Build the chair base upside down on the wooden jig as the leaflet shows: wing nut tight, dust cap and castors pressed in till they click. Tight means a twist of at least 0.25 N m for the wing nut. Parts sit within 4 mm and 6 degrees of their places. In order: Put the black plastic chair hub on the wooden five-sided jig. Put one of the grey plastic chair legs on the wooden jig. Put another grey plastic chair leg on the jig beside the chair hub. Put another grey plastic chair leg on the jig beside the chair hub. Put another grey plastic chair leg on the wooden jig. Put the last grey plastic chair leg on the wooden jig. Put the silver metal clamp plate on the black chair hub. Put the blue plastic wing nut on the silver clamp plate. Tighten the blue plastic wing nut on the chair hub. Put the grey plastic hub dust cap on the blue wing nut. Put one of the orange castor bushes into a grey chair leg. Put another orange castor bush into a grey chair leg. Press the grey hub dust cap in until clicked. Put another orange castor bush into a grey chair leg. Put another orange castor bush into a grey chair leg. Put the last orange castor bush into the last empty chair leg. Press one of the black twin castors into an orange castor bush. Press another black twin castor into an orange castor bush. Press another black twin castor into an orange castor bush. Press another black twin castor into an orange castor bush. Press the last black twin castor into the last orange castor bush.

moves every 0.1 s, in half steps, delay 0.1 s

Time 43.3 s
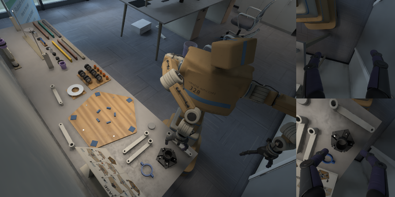C550 R559728348500600501594500467087t500446646i500549647e541638398 L674720331500600500590500457126t500575646i500426647e721640352

R496554500t500501500
R498536503
R500518504
hold
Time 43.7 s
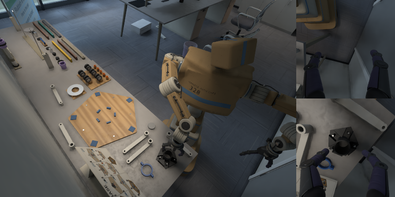C550 R558740347500600501594500467088t500447646i500552647e541648395 L674720331500600500590500457126t500575646i500426647e721640352

hold
R500498504
hold
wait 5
R499494506
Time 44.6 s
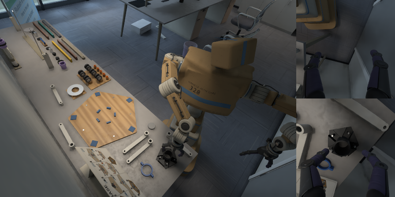C550 R558742347500600500594500467088t500448646i500552647e541648395 L674720331500600500590500457126t500575646i500426647e721640352

hold
R499496506
hold
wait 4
R487504502t500505500i500491500e495516497
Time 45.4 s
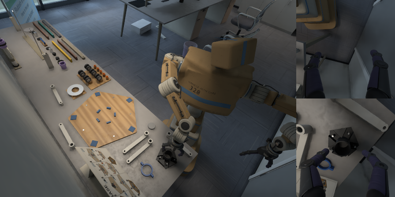C550 R558742347500600500594500467088t500448646i500552647e540648396 L674720331500600500590500457126t500575646i500426647e721640352

R477510500497502501500e487524499
R481512500i500496500e496520500
R491516504500502500500t500502500i500496500e504522498
R500528504
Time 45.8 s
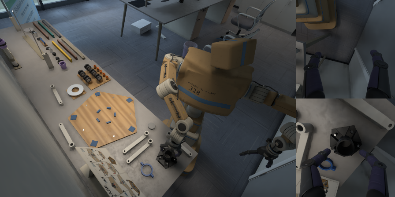C550 R555744347500600499594500466077t500452646i500545647e538651395 L674721331500600500590500457126t500575646i500426647e721640352

R501540505t500497500i500499500
R498536503t500508499i500485498
R498528503t500503500i500499500e510536494
R500516504t500504500i500501500
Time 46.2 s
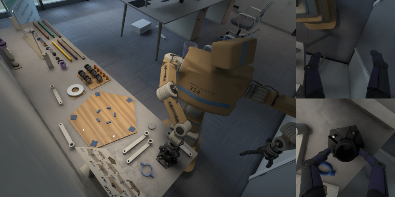C550 R554751346500600500594500466072t500453646i500541647e539657395 L674721331500600500590500457126t500575646i500426647e721640352

Ri500507500
Ri500504500
Ri500501500
Rt500506500i500494500
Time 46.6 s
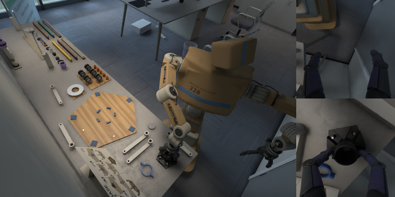C550 R554754347500600500594500466070t500456646i500543647e539660395 L674720331500600500590500457126t500575646i500426647e721640352

Rt500512500i500488500
Rt500512500i500488500
Ri500492500
Rt500509498i500485497
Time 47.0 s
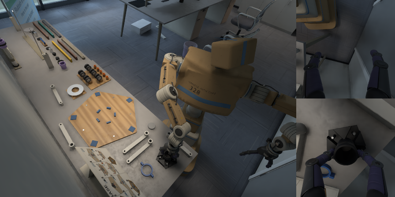C550 R554754347500600500594500466053t500466646i500535647e539660395 L674720331500600500590500457126t500575646i500426647e721640352

Rt500523493i500464488
Rt500536485i500448474
Rt500536485i500448474
Rt500538484i500446472
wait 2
R500476504t500534487i500450477
R496452507t500531489i500453480
R478430517t500529490i500456482
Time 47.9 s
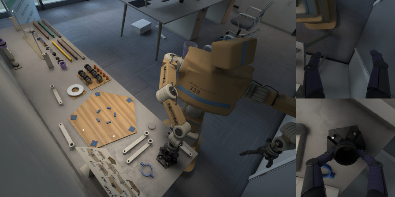C550 R554752347500600500594500466050t500468646i500534646e539659395 L674721331500600500590500457126t500575646i500426647e721640352

R456418532t500528491i500457483
R429428549t500527491i500459484
R409448564
R399464573t500526492i500460485e401462558
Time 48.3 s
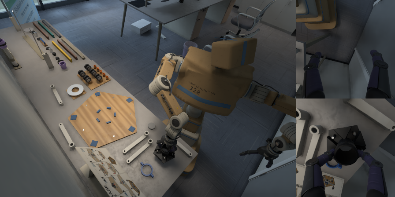C550 R545737352500600499594500466051t500467646i500534646e525647400 L674720331500600500590500457126t500575646i500426647e721640352

R395476575i500461486
R395488575502502501500
R391494575
R392496573
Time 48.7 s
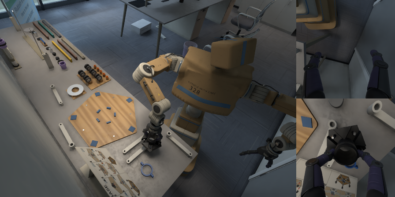C550 R523732368500600499594500465051t500467646i500534646e503641414 L674720331500600500590500457126t500575646i500426647e721640352

R394496574
R396496573t500525492i500462486e451496575
R397496572e460498572
R396496571e464502572
